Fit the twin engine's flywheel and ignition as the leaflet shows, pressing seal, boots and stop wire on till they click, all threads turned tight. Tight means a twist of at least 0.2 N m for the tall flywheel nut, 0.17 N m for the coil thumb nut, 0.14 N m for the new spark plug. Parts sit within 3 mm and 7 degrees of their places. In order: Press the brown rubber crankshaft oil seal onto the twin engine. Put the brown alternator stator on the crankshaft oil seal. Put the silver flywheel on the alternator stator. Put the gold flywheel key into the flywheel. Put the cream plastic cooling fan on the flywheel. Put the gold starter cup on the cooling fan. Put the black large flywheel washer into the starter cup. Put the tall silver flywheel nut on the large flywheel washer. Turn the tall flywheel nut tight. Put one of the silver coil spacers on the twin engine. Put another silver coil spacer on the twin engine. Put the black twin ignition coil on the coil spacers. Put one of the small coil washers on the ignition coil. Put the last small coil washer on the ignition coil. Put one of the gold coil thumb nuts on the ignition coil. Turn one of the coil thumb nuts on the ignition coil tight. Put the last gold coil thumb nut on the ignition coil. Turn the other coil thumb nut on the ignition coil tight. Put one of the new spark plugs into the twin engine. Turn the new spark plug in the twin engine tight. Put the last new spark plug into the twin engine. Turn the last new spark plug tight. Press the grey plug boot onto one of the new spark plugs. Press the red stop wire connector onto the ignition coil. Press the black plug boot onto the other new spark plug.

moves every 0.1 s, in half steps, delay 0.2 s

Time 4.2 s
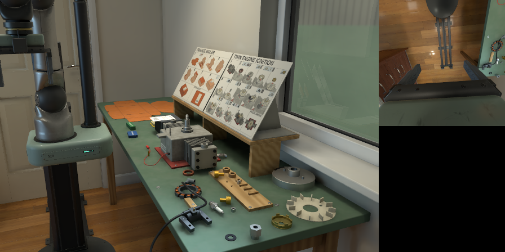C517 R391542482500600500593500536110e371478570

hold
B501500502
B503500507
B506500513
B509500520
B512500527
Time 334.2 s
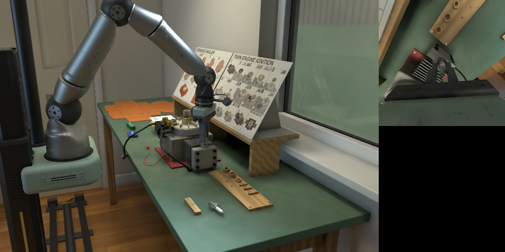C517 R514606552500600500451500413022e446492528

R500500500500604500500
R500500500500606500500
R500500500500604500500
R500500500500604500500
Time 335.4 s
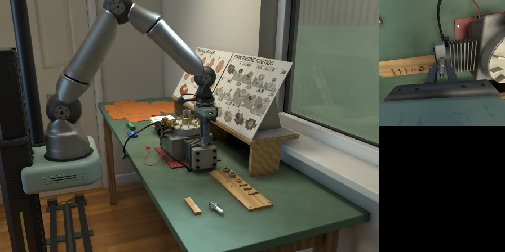C517 R514606552500600500477500597022e444491545

R498500500500604502500
R498500500500604500500e496504534
R498500500500604500500
R498500502500604500500
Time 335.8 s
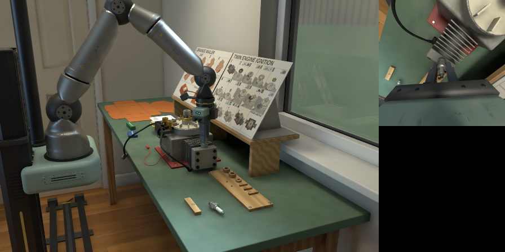C517 R514606552500600500554500584022e443491551

R498500502500604500500
R498500502500606500500
R498500502500604500500
R498500502500604500500
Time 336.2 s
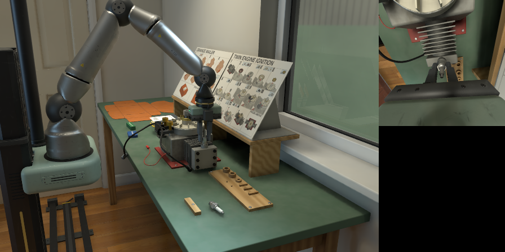C517 R514606552500600500598500520022e442492558

R500500502500604500500
R500500502500604500500
R500500502500604500500
R500500502500604500500
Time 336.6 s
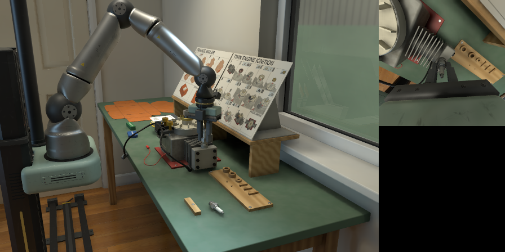C517 R514606552500600500583500444022e442494565

R500500502500604500500
R500500502500596500500
R500500502500560500500
hold
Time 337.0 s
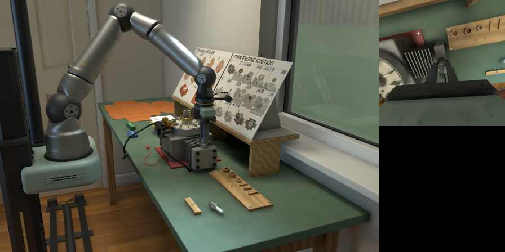C517 R514606552500600500518500402022e441497573

hold
R500500500500500500500
hold
R500500500500492500511
R500500500500450500500
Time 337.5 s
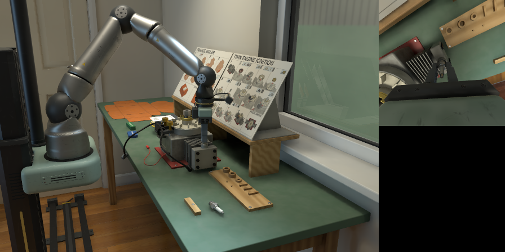C517 R514606552500600500500500400022e441499576

R500500500500406500500
R500498498500386500500
R500500500500384500500
R500500500500384500500
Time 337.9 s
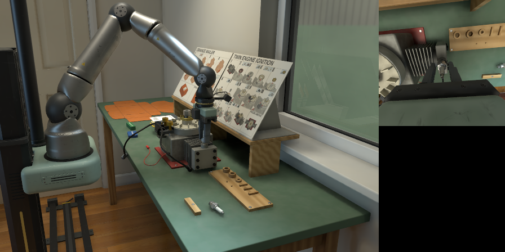C517 R514606552500600500547500412033e441497572

R500500500500384500500
R500500500500384500500
R500500500502384500500
R500500500500384500500
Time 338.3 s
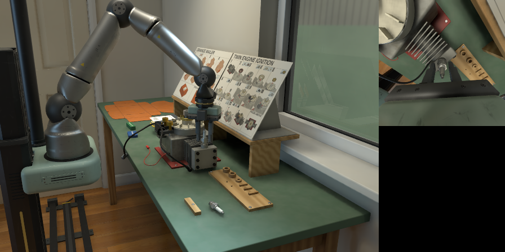C517 R514606552500600499598500481033e442494563

R500498500500384500500
R500498500500384502500
R500500498500384500500
R500502500500384500500
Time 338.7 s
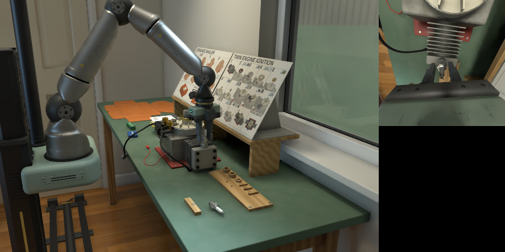C517 R514606552500600500577500564033e442492555

R500500500500384500500
R502500500500384500500
R500500500500384500500
R500500500500384500500
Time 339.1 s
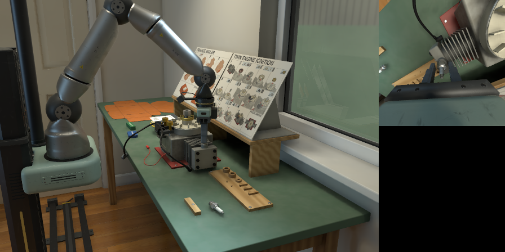C517 R514606552500600500498500600033e443491548

R500500500500384500500
R498500500500384500500
R498500500500384500500
R500500500500384500500
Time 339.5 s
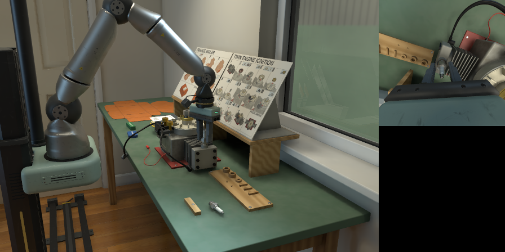C517 R514606552500600500421500562033e444491542

R500500500500384500500
R500500500500384500500
R500500500500392500500
R502500500500432500500
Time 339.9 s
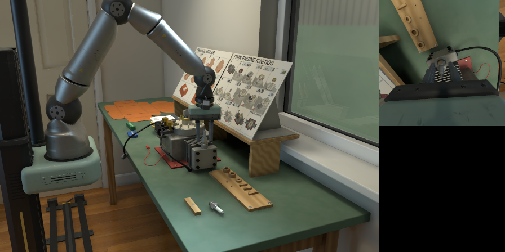C517 R514606552500600500403500478033e445491535

hold
hold
hold
R500500500500546500467
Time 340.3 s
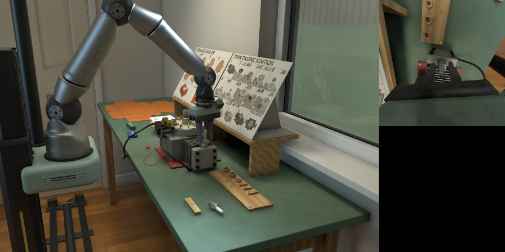C517 R514606552500600500420500440033e446492531

R500500500500592500500
R498500500500606500500
R500500500500606500500
R500500500500608500500
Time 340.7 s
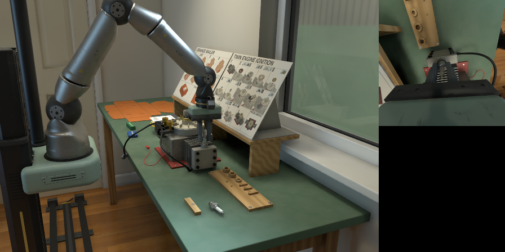C517 R514606552500600500402500481021e445491534

R500500500500608500500
R500500500500608500500
R500500500500608500500
R500500500500606500500
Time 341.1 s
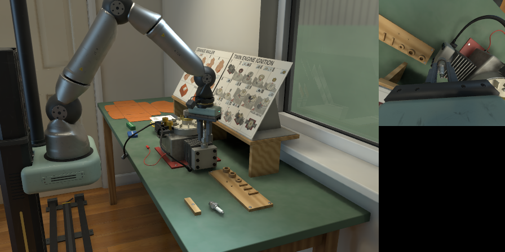C517 R514606552500600500419500559021e444491540

R500500500500606500500
R500500500500608500500
R500500500500608500500
R500500500500608500500
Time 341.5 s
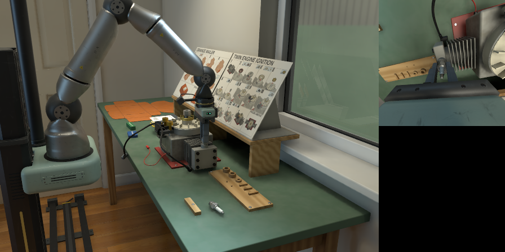C517 R514606552500600500488500599021e443491546

R500500500500608500500
R500500500500608500500
R500500500500608500500e498506536
R500500500500608500500
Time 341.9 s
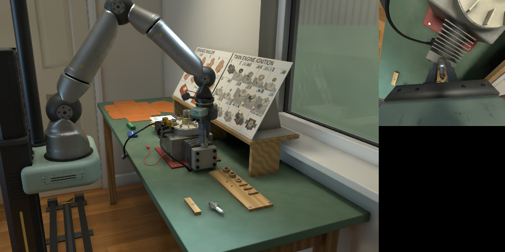C517 R514607552500600500564500577021e443491552

R500500500500604500500
R500500500500578500500
R498500500500550500500
R500502500500540500500
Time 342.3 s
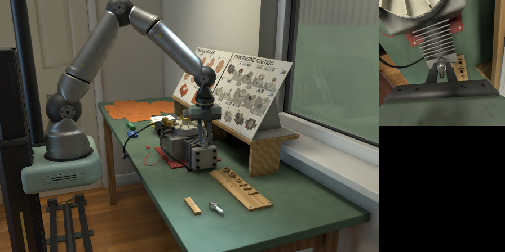C517 R514606552500600500600500510020e442493559

R500500500500484500500
hold
hold
hold
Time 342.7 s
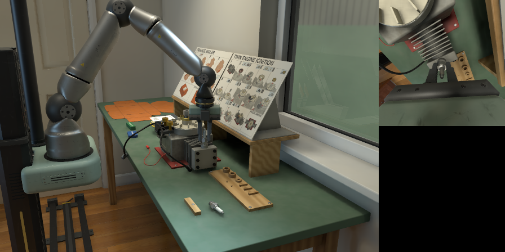C517 R514606552500600500600500504020e442493561

hold
R500500498500510500500
R500500498500516500500
R500500500500514500500
hold
